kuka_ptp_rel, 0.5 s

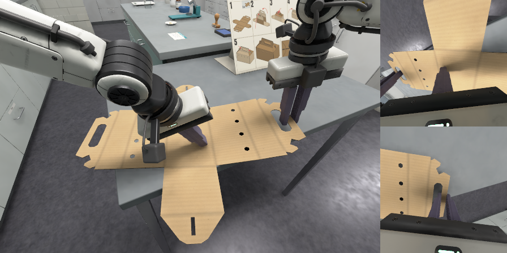R joints 121 47 -110 100 -77 99 51, 457 -297 46, -1 -20 -98, -5 -98 20, 15. L joints 132 16 -123 116 101 -31 96, 424 -61 20, 29 -44 -85, 4 89 -45, 0. Torso joints 212. Base. Head -5 44. Camera 152 -7 335, 72 -6 -69, -9 -100 0

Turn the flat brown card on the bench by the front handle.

R: PTP_REL {A1 10.04, A2 -20.54, A3 -9.81, A4 -7.31, A5 4.92, A6 8.16, A7 3.30}
R: GRIP(0.1)
L: PTP_REL {A1 -0.04, A2 -0.09, A3 -0.08, A4 -0.02, A5 -0.11, A6 0.09, A7 0.10}
L: GRIP(0.2)
